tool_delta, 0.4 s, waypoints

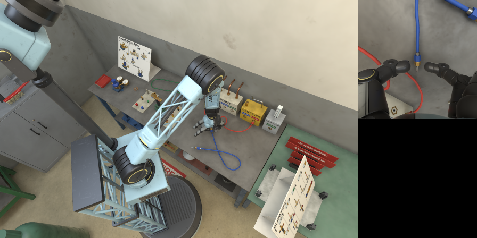R 50 1274 705, 0 100 0, -99 0 -10, 26, tips 0 -26 158, 30 125 157, 0 24 160, -30 124 157. Base. Camera 1344, -13 84 53, 99 15 0

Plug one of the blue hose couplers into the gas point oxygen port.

R502500571500501496499t500499500i500500500m500501500r500500500 B500500500
